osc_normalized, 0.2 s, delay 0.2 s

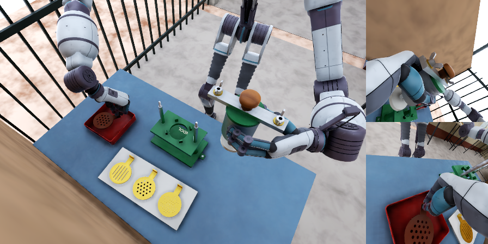R 626 -320 63, 14 -12 -98, -56 81 -18, 0, tips 22 48 153, 26 65 155, 9 56 79. L 634 201 394, -20 -98 -1, -98 20 0, 81, tips 19 -5 153, 29 -106 154, 5 -107 154. Base. Camera 973 209 871, -46 -26 -85, -47 88 -1

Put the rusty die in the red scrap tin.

[-0.003, -0.002, -0.063, 0.000, 0.000, 0.000, 1.00, 0.000, 0.000, 0.000, 0.000, 0.000, 0.000, 0.000, 0.000, 0.000, 0.000, 0.000, 0.000, 0.000, 0.000, 0.000, -0.12, 0.000, 0.000, 0.000, 0.000, 0.000, 0.000, 0.000, 0.000, 0.000, 0.000, 0.000, 0.000]
